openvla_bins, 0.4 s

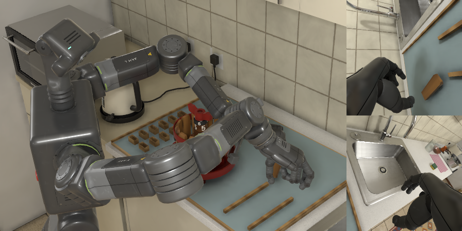R 283 163 1431, 7 84 54, 97 7 -23, 60, tips 15 9 124, 24 84 125, 6 84 125, -10 40 66, -21 39 59. L 314 106 1783, 26 31 91, -94 -13 32, 28, tips 15 -17 124, 15 -76 126, 6 -44 74, -10 -41 66, -22 -39 60. Base. Camera 1186, -7 -84 -53

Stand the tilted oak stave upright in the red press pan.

128 128 128 128 128 128 159 128 128 128 128 128 128 128 128 128 128 128 128 128 128 128 131 159 147 128 128 128 74 128 128 128 128 128 128 128 128 128 128 128 128 128 128 128 128 128 128
